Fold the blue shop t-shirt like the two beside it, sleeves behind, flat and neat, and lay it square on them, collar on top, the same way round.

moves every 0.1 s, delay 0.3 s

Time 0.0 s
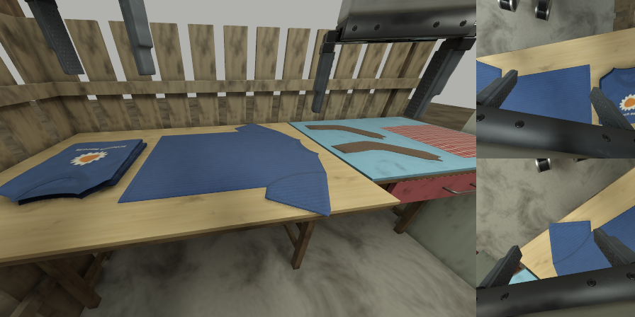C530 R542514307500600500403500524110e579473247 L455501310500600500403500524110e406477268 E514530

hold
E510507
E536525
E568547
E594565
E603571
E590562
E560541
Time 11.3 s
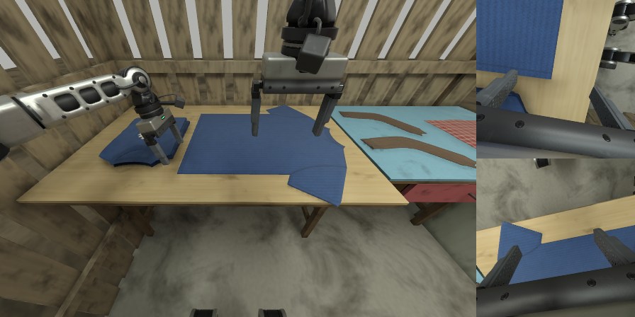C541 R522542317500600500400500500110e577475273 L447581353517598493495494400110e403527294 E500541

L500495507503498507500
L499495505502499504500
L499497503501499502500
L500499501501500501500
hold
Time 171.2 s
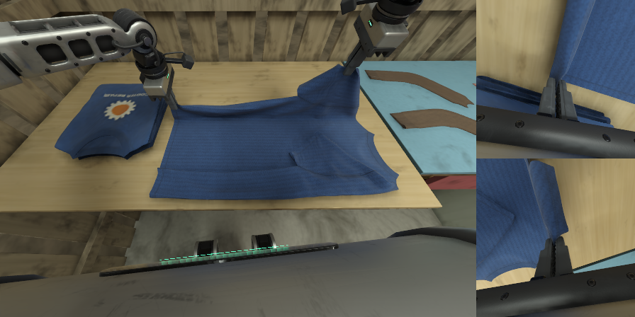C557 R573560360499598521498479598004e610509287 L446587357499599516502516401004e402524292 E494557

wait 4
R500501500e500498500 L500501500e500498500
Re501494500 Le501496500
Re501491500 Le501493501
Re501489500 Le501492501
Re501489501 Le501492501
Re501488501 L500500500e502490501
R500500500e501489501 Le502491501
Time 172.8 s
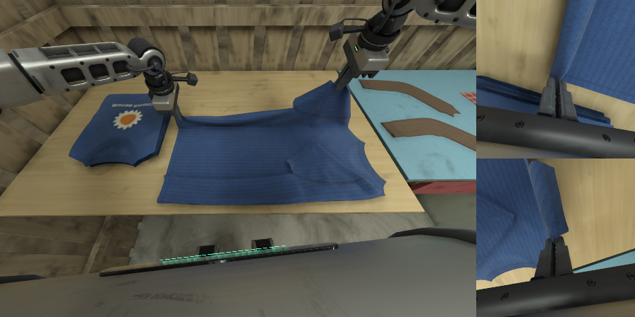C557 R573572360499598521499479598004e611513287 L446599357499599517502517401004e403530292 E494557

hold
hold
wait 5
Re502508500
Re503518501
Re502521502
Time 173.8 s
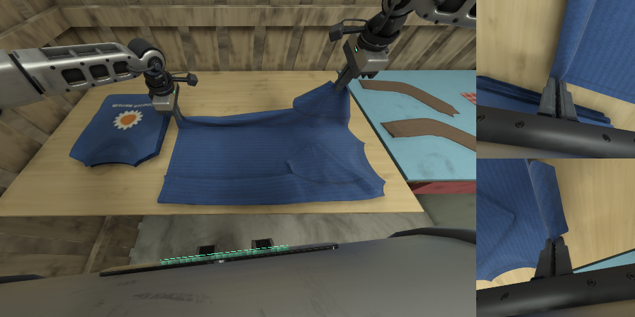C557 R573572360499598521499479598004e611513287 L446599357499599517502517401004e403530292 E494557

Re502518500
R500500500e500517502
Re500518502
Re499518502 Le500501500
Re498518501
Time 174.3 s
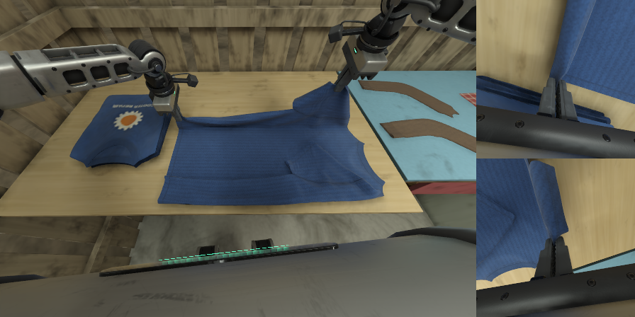C557 R573572360499598521499479598004e612523288 L446600357499599516502517401004e403530292 E494557

Re498518501
Re496518503
Re495521503
Re494520503
Re494520502
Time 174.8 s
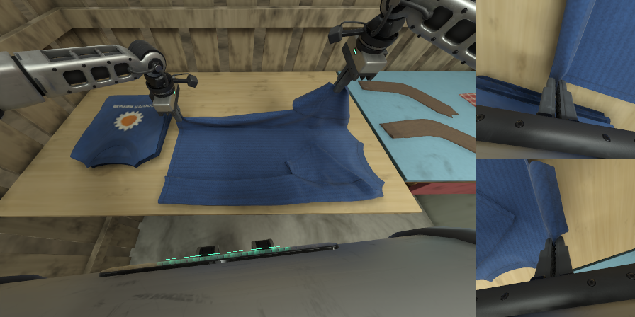C557 R573572360499598521499479598004e611533288 L446600357499599516502516401004e403531292 E494557

Re492519504
Re491520504
Re489521504
Re487521505
Re486521504
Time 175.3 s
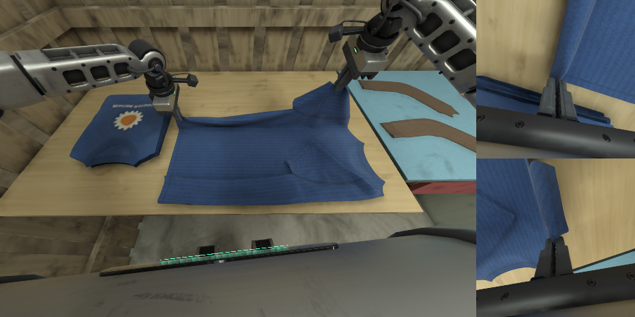C557 R573572360499598521499479598004e607544290 L446599357499599517502517401004e403530292 E494557

Re484521505
Re484520504
R500501498501500499500 L500500499501500500500
R500502496502500499500 L500500498502500500500
R501503494504500500500e511500490 L500499498503500500500
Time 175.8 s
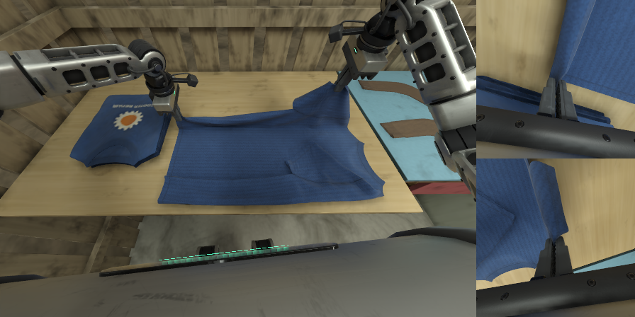C557 R573572360499598521499479598004e601553292 L446600357499599517502517401004e403530292 E494557

R500504493504500501500e514498487 L500499498504500500500
R500505491504500501500e515499485 L500500497504500500500
R500505490505500500500e515499484 L500501496504500500500
R500507489505500500500e517497482 L500501496505500500500
R500508488506500500500 L499501496506500500500
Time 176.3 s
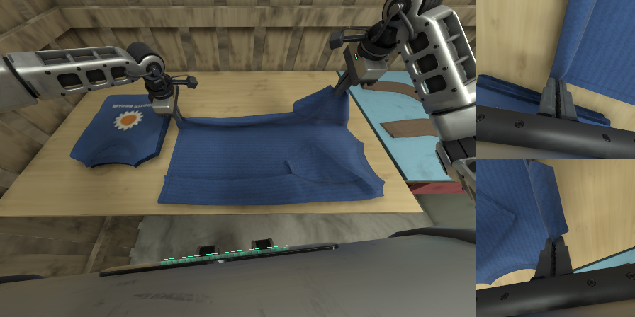C557 R573574357499596527499473596003e604556287 L446600356499598522502522402004e400530291 E494557

R500509487507500500500 L500501495506500500500
R501509487507500500500 L500501495506500500500
R500510486507500501500 L500501495507501500500
R500510485507500501500 L500502495507501500500
R500511485508500500500 L500502495507500500500
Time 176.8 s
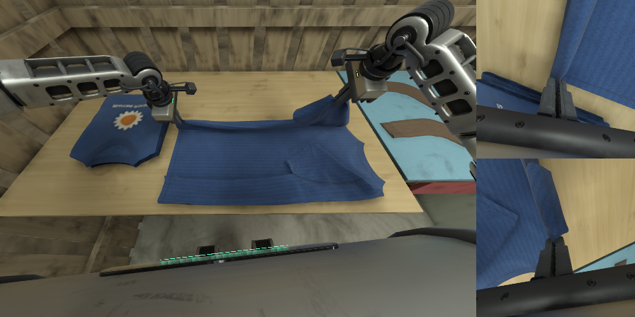C557 R573578350500592538498462592003e612556276 L446600353500595532502532405004e396530287 E494557

R501512485508500500500 L500502495508500500500
R501513484508500500500 L500503494508500501500
R500513484508500500500 L500503494507500500500
R500514484508500500500e511485475 L500503495506500500500
R500515484508500500500e508488476 L499504495506500500500
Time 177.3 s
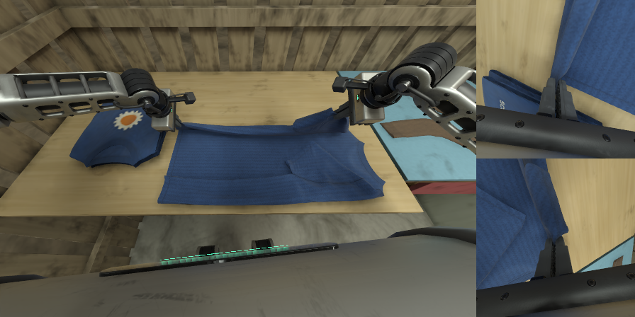C557 R573585342499586551499449586003e621552261 L446601351499589545501545411004e392532283 E494557

R500515484508500500500e507489477 L500505495506500500500
R500515485508500500500e505491480 L500505495506500500500
R500516485507500500500 L499505495506500500500
R499516485507500500500 L500505496506500500500e498503497
R500515486506500500500 L500505496506500500500
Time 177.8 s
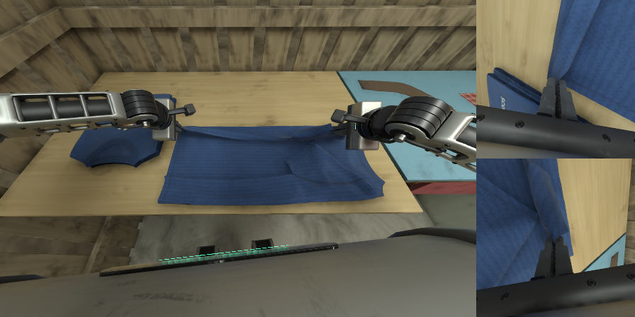C557 R573592333499577564499436577003e625545248 L446603348499584555501555416004e389535280 E494557

R500514487506500500500e492521472 L500505496506500500500
R500512488505501500500e480542460 L499505495505500500500
R501510489504501500500e461562450 L500504496504500501500
R500510490503500500500e447565450 L500505496503500501500
R499511490503500500500e442553457 L500505497503500500500
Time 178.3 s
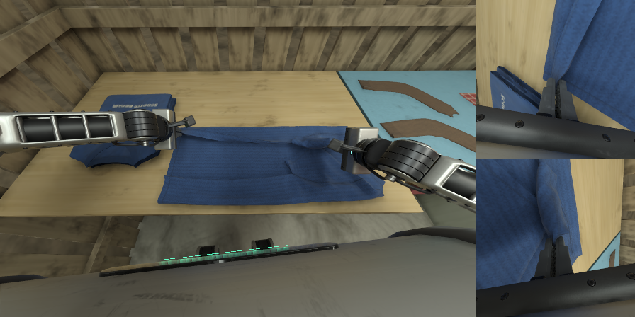C557 R573600327499570572499428570003e624551237 L446606346500578563501563422004e388537278 E494557

R499510491503500500500e448536467 L499505497503500499500
R500509492502500500500e457523475 L500505497503500500500
R500507493502500500500e468514482 L500504497503500500500
R499506495502500500500e479507487 L500504498502500500500
R500504496e489503492 L499502499502500500500
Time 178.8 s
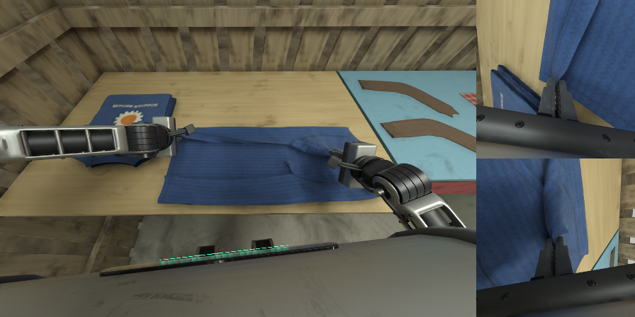C557 R573605321499566575499425566003e594581211 L446609344499573568501568427004e387541276 E494557

Re496501497
hold
L500500500
hold
hold
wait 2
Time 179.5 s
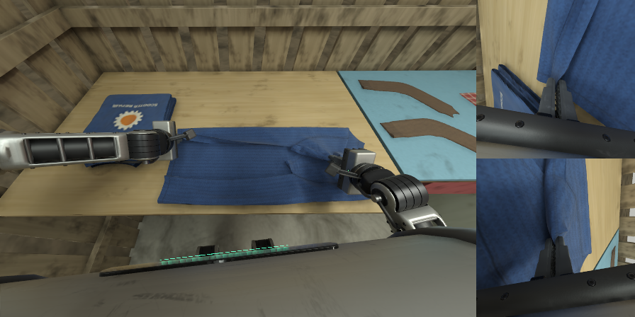C557 R573607319499564577499423564003e589583208 L446610343499572570501570428004e386542276 E494557

hold
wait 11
R500499501500500500529 L500499500500500500528
R500498501 L500498500
R500498501 L500497501
R500498501
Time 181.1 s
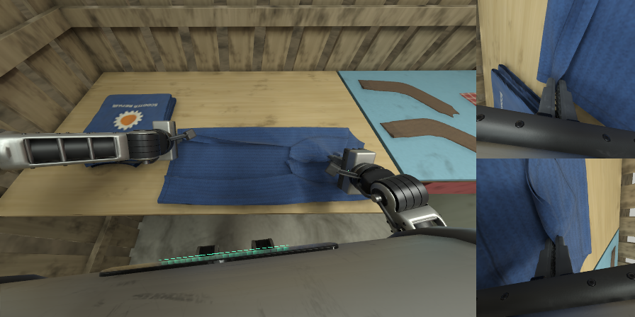C557 R573607319499564576499424564003e589583208 L446610343499572570501570428004e386542276 E494557

R500498501 L500498501
R500498501 L500498501
hold
L500499500
hold
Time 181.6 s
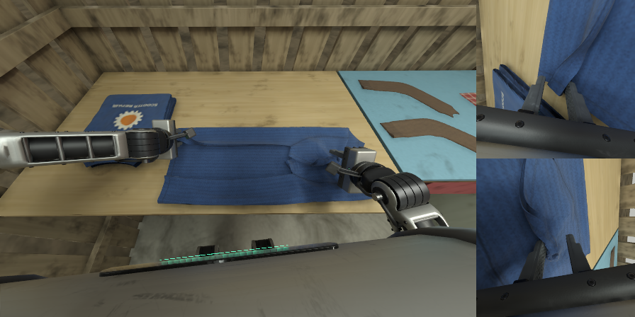C557 R573606320499564577499423564032e589583209 L446608343499572570501570428032e386541276 E494557

hold
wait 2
R499500500498500500520 L500500500497500500532
R499500500495500500500 L501499500495500500500
R500499500493500500500 L501498500494500500500
R500499500492500500500 L500501499493500500500
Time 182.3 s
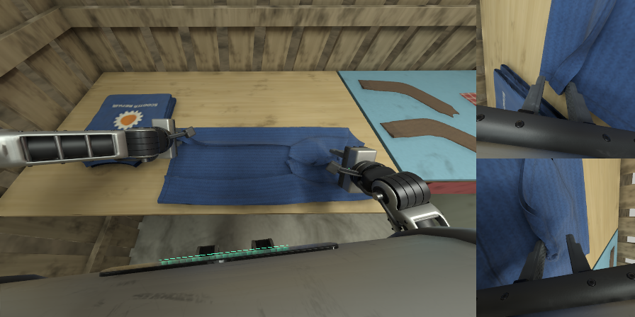C557 R573606320499565576499424565047e589583209 L446608343499573569501569427049e386541276 E494557

R500499499491500500500 L500500501492500500500
R500500499490500500500 L501499501492500500500
R500500500489500500500 L502498500491500500500
R500501500488500500500 L501499500490500500500
R500501500488500500500 L501499501490500500500
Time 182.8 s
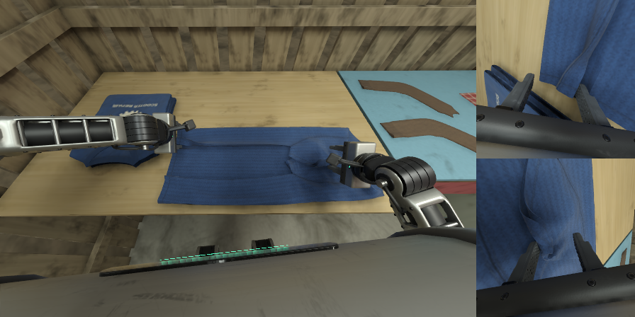C557 R573605320499576565499435576052e594584218 L446607344499581558501558419064e388537278 E494557

R500501500488500500500 L501500501490500500500
R500501500487500500500 L501501501489500500500
R500501499486499500500 L501502500488500500500
R500502499486499500500e510494529 L501502500488500500500
R500502500487500500500e513488528 L501502500488500500500
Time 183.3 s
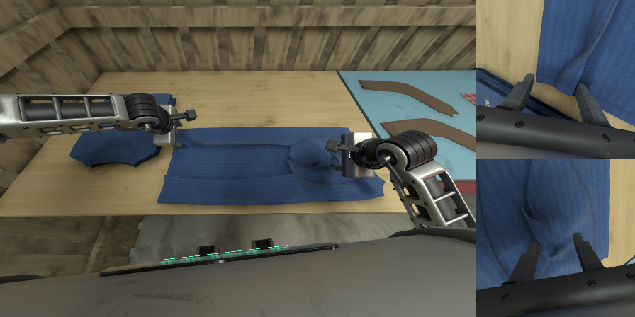C557 R573606320499589546499454589052e600584233 L447607344499591542501542409064e391534282 E494557

R500502500487500500500e515485527 L501503500488500500500
R500502500487500500500e514484526 L502503500488500500500
R500502500488500500500e511485524 L501504500489500500500
R500502500489500500500e509486521 L501504500490500500500
R500502499490500500500 L501504500490500500500
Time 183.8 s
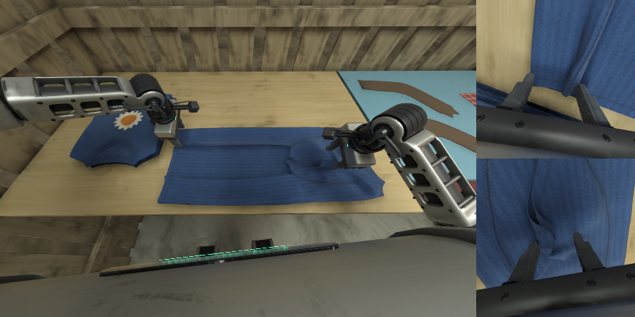C557 R573607319500598522498478598052e606578248 L447609344499598520501520402064e396533287 E494557

R500502500491500500500e502493516 L501503500491500500500
R500502500492500500500 L501503500493500500500
R500502500493500500500e502494512 L501503501494500500500
hold
hold
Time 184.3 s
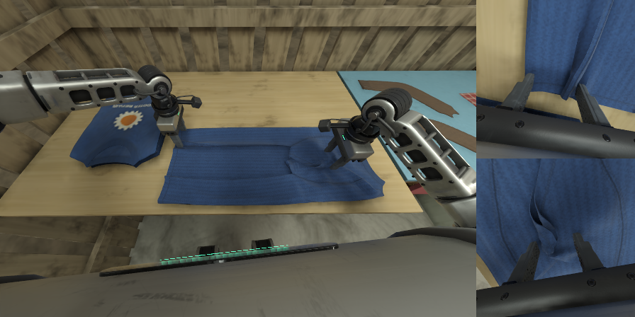C557 R573608319500600504499496600052e609573258 L448611344500600503501503400064e402534291 E494557

hold
R500500499e503496499 L499500497
R500500497e506493499 L500500494
R500500495e507492498 L500500491
R500500495e507492497 L500500490
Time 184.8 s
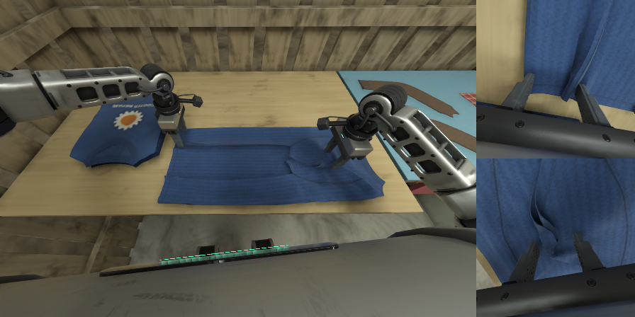C557 R573609319500600500499500600052e610572259 L448611343499600500501500400064e403535292 E494557

R500500495e507491497 L500500490
R500500494e507491497 L500500490
R500500494e507491497 L500500489
R500499493e506491497 L500500488
R500499493e505493496 L500500488
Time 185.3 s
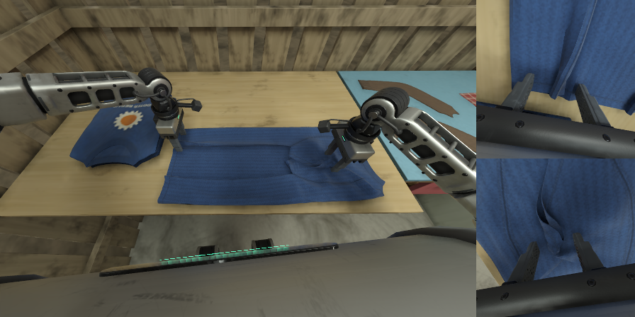C557 R573608316500600500498500600052e614567258 L448611338499600500501500400064e400534290 E494557

R500500493 L500500488
R500500494 L500501488
R500500494 L500501488500500499500
R500500494 L500500488
R500500494 L500500489
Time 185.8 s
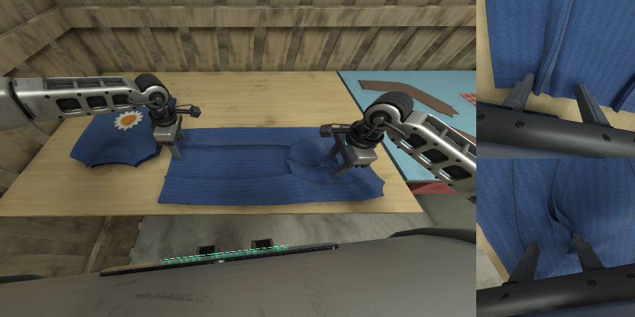C557 R573608313500600500499500600052e616564256 L448611332499600500501500400064e396534287 E494557

R500500494 L500500490
R500500495 L500500491
R500500495 L500500491e497495498
R500500496 L500500493e497495498
L500500496e499500499
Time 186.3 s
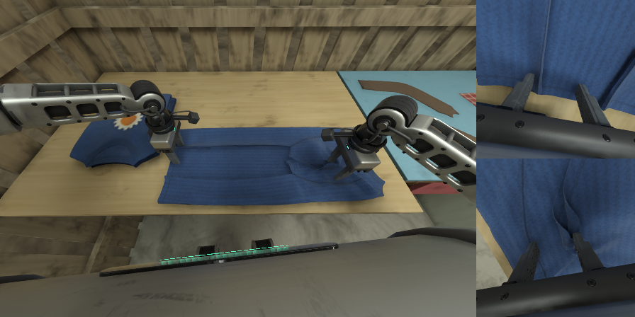C557 R573608310500600501498499600052e618562253 L448611326500600500501500400064e393534285 E494557

R500500499 L500501499500499500500
hold
L500500500
hold
R500500500500501500470
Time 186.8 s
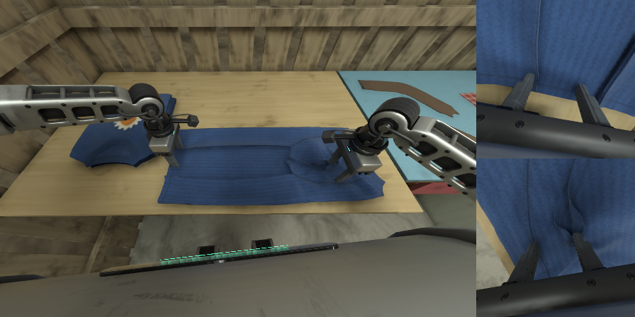C557 R573608308500600500498500600052e618561252 L448611324500600500502500400064e392533284 E494557

R499500499
R497500497
R496501495
R497501495
R497500495
R497500495
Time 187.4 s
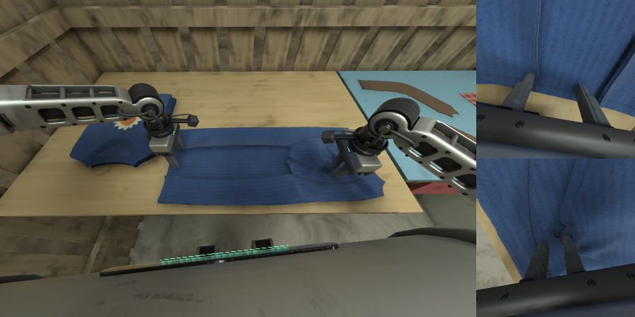C557 R572608308500600500499500600022e618562252 L448611324500600500502500400064e392533284 E494557

R497500495
R497501496
hold
R499500499
hold
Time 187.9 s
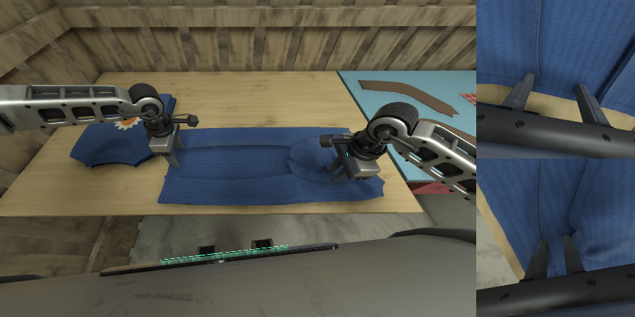C557 R570608305500600500499500600022e618562251 L448611324500600500502500400064e392533284 E494557

hold
R500494500 L500489500
R500488500e504490505 L500478500
R500483501e505485509 L500475502500497500500
R500481502499500499500e505487510 L500478504500493500500
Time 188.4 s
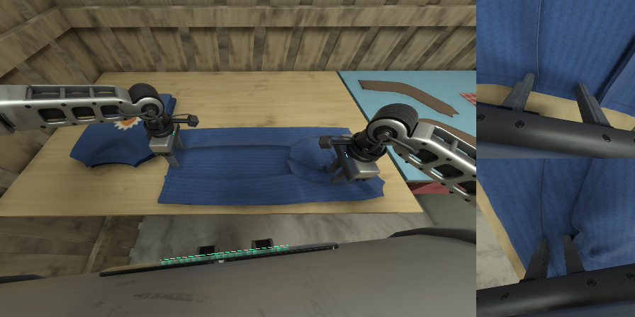C557 R570608304500600500499500600022e618561251 L448610324500600500502500400064e392532284 E494557

R499480505e502490513 L499482508500492501500
R498482509e501491514 L499486511500492500500
R499486511e499495514 L500491513500493500500
R499490511e498498512 L500496512500494500500
R499495506 L499499507
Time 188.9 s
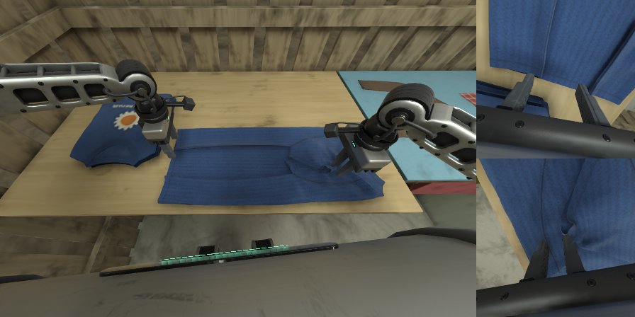C557 R569598307501600500499500600022e620555257 L448599327500600500513500401064e392527284 E494557

hold
hold
hold
R495499501500501500536 L500500501500498500494
R489497500500503500500e496503509 L500499502500496500500
R485496499500506500500e495501512 L501499503500495500500
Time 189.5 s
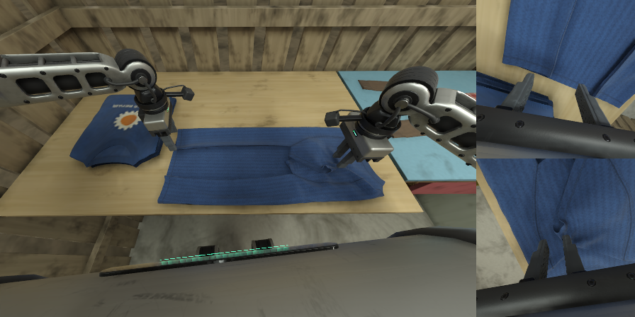C557 R569595309501600500499500600022e620554260 L448598330500600500518500402064e393527285 E494557

R483495499500507500500e495501514 L501499503500494500500
R480495499500508500500e492504517 L501499503500494500500
R478495499500508500500e490505519 L500499504500493500500
R475495499500509500500e487506521 L500499505500491500500
R472496498500511500500e485506523 L500499505500491500500
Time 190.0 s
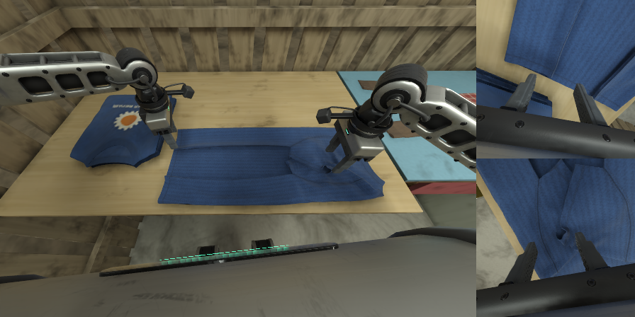C557 R563594309501600500507500600058e617556265 L448597331500600500525500403058e394527286 E494557

R470496498500512500500e483504525 L501499505500490500500
R468496498500512500500e482502527 L501500505500489500500
R466496498500513501500e478499529 L501500506500489500500
R464497498500514501500e477498529 L501499506500488500500
R462497498501515500500e474495531 L501499506500487500500
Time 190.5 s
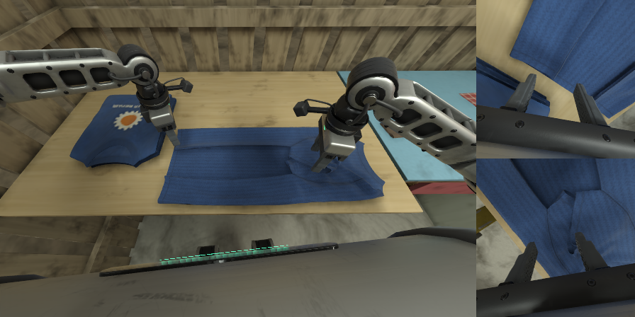C557 R549591308501600500525500597058e610558278 L448597334500600500540500409058e395527287 E494557

R461497497501515500500e471494530 L501499505500487500500
R460498497500515501500e470493528 L500500505500487500500
R459499497500516501500e467492527 L501500505500487500500
R458499497500517500500e464488527 L501500504500487500500
R457499496500516500500e463485525 L500500504500486500500
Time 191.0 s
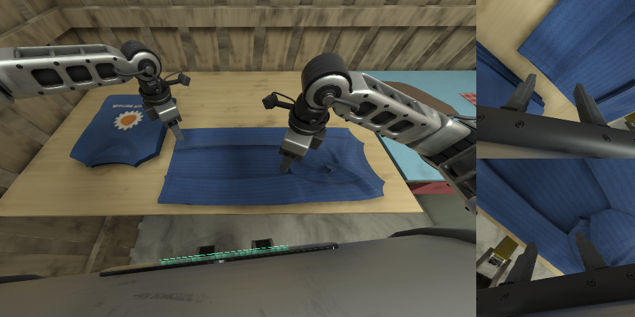C557 R527589307501600500552499586058e593556297 L449596337500600500562500422058e397527289 E494557

R458500496500516501500e463485521 L500501504500486500500
R458501496500516501500e463483519 L501501504500486500500
R458502496500516500500e462480517 L501501503500485500500
R459503497500516500500e461482513 L501502503500486500500
R460505496500515501500e462492507 L501503503500487500500
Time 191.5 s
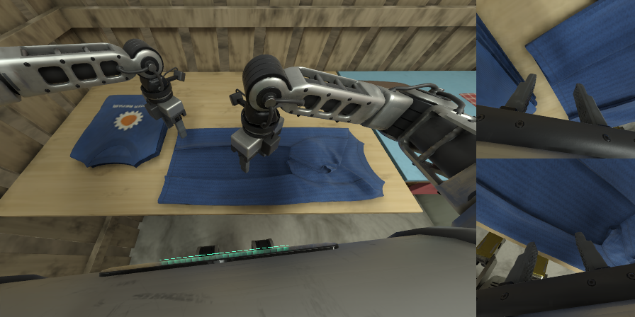C557 R504589305500600500575500566058e572548310 L449597340500600500580500441058e399527290 E494557

R461507496500515501500 L501504503500487500500
R461508496500514501500 L500504502500487500500
R463509496500513500500 L500504502500487500500
R465510496501513500500 L501504502500488500500
R467510496501512500500 L501504502500489500500
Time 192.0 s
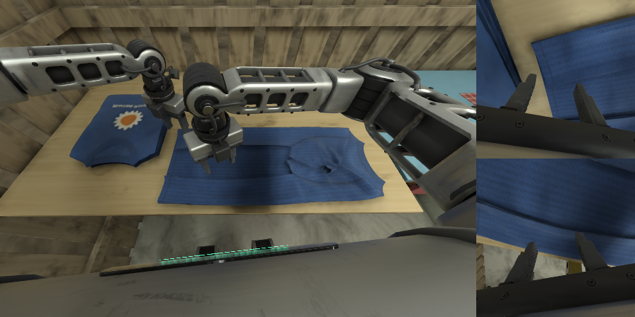C557 R482592303501600500591500542058e551545313 L449598341500600499593500464058e400528291 E494557

R469510496500511501500 L501505501500490500500
R471510496500511501500 L500505501500490500500
R474510497500510501500 L500504501500491500500
R477509497500508500500 L500503501500492500500
R480508497500507500500 L501503501500493501500
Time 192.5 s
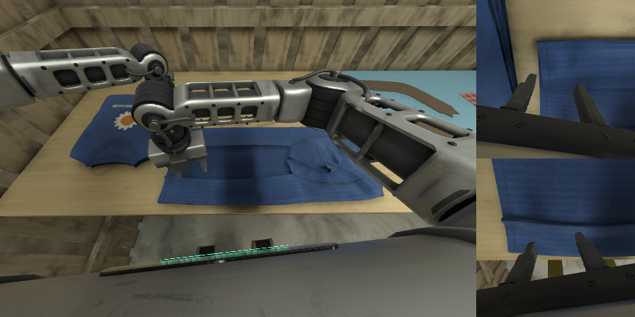C557 R464597301501600500598499520058e534548310 L450601342500600499599500484058e401530291 E494557

R481507497500507501500 L501503500500494501500
R484506498500506501500 L500503500500495500500
R488504499501504500500 L500502500501496500500
R493502499501502500500 L500501500501497500500
R498501500500501500500 L500500500
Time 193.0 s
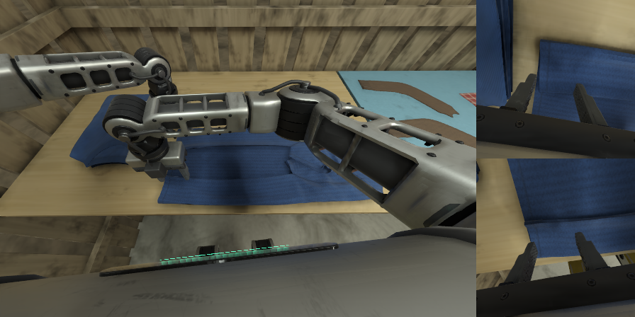C557 R452602299500600499600500505058e523549305 L450602342500600499600500498058e402530292 E494557

hold
hold
hold
R501502499 L501502500
R501504498 L502504501
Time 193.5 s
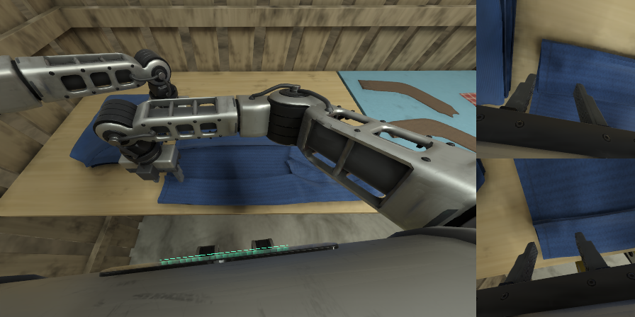C557 R450603299501600500600499502058e521549304 L450603342500600500600500502058e402531292 E494557

R502505498 L502506501
R502505498 L502506501
R501505499 L502505500
R501505499 L502505500
R501506499 L501505501
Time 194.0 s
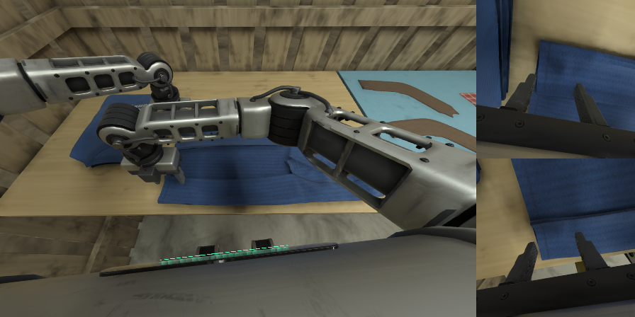C557 R450605298500600500600500502058e522550304 L451605343500600500600500502058e403532292 E494557

R501506499500500501500 L501505501499501500500
R501505499 L501506500
R501505499 L501506500
R500506500 L500506500
R500506500 L500506500
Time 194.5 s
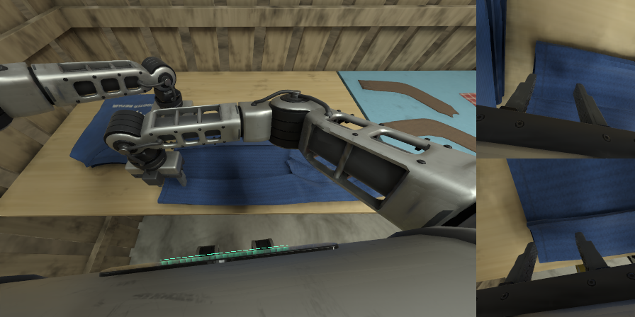C557 R451608297500600500600500502058e523552304 L451608343500600499600500501058e404533293 E494557

R500506500 L500506500
R500505500 L500505500
R500505500 L500505500
R500506500 L500506500
R500506500 L500506500
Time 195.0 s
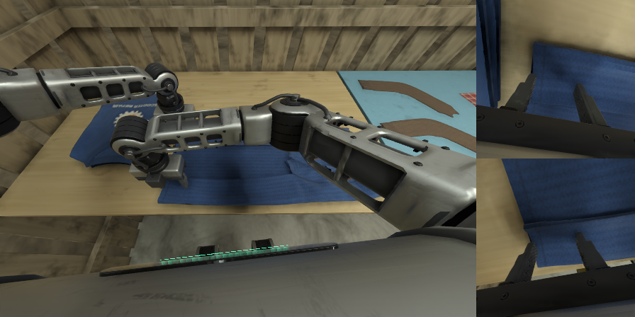C557 R451611297500600500600500502058e523553303 L451611343500600499600500501058e404535293 E494557

R500506500 L500506500
R500506500 L500505500
R500506500 L500505500
R500506500 L500506500
R500500500 L500500500
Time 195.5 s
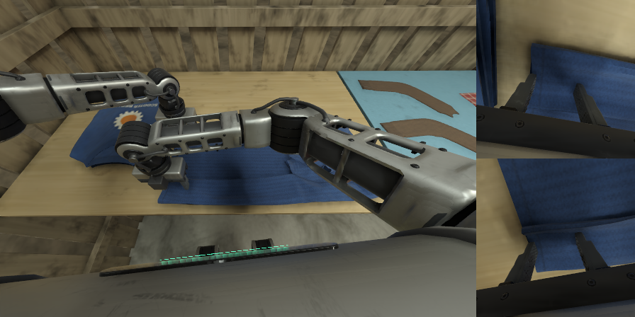C557 R451614297499600500600501502059e523554303 L451614343500600499600500501058e405536293 E494557

hold
hold
L500500500
hold
hold
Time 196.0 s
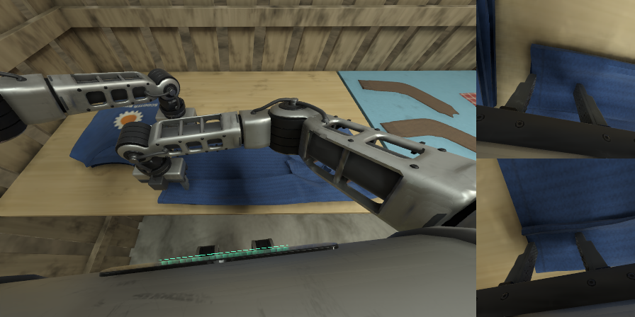C557 R451614297499600500600501502058e523554303 L451614343500600499600500501058e405536293 E494557

L500501500
L500502500
R500502500 L500503500
L500504500
L500504500500500499500
R500502500
R500503500
L500504500500500500500
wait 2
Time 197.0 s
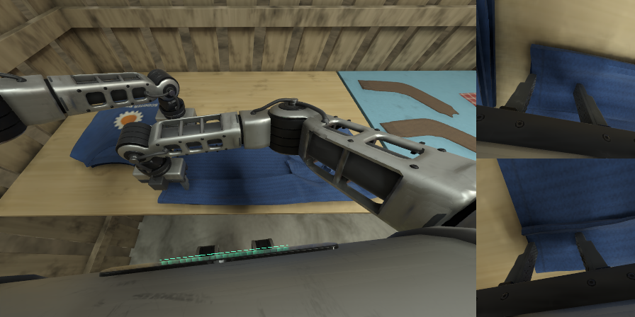C557 R451614298499600500600501502059e523555303 L451614343500600500600500501058e405537293 E494557

R501502500500500500490 L500504500500500500490
R501502500500500500490 L500504500500500500490
R500503501500500499490 L500504500500500499490
R500502501499500499490 L500504499499500499490
R500502500499500500490 L500505499499500500490
R501503501500501500490 L500505499500500500490
R501503500500500499490 L500504499500500500490
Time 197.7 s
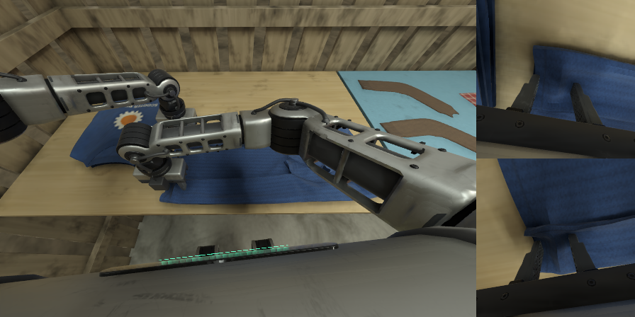C557 R451614298499600500600500502039e523554303 L451614343500600500600500501039e405537293 E494557

R501502500500500499490 L499505499499500500490
R500503501500500500490 L500505499499500500490
R501503501500500500490 L500505499500500500490
R501503501500500499494 L499505499500500500492
R500503501500500499494 L499505499499500500494
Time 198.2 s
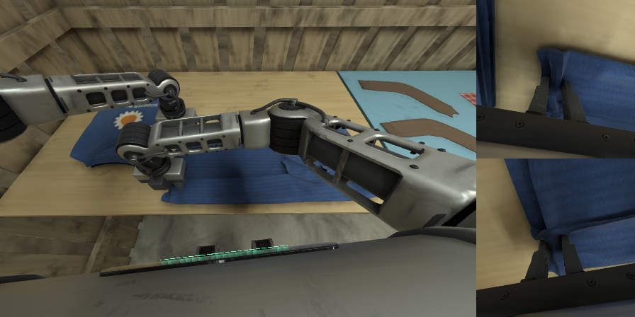C557 R451614297499600500600501502013e523555303 L451614343500600500600500501016e405537293 E494557

hold
hold
hold
hold
hold
